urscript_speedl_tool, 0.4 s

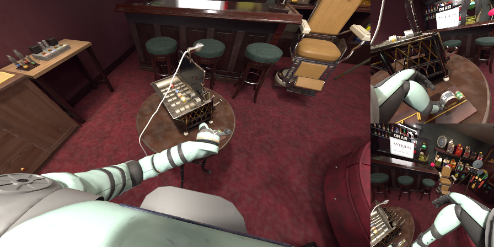R 207 -78 201, -34 87 34, 71 0 70, 81, tips 13 -10 103, 18 89 104, 3 90 105. L 121 521 349, 50 82 29, 50 0 -87, 19, tips 13 -18 104, 13 -61 105, 5 -37 63. Base. Head 11 52. Camera 588, 0 79 61, 100 0 0

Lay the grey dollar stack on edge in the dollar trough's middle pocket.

speedl(in_tool([0.000, 0.001, 0.000, 0.00, 0.00, 0.00]), a=5) # right
rq_move(0) # right
set_thumb([0.000, 0.000, 0.000]) # right
set_index([0.000, 0.000, 0.000]) # right
set_middle([0.000, 0.000, 0.000]) # right
speedl(in_tool([0.001, 0.000, 0.086, 0.00, 0.00, 0.00]), a=5) # left
rq_move(221) # left
set_thumb([0.001, -0.010, -0.001]) # left
set_index([0.001, 0.011, -0.001]) # left
set_middle([0.000, 0.000, -0.003]) # left
set_base([0.000, 0.000, 0.000])
set_head([0.00, 0.00])
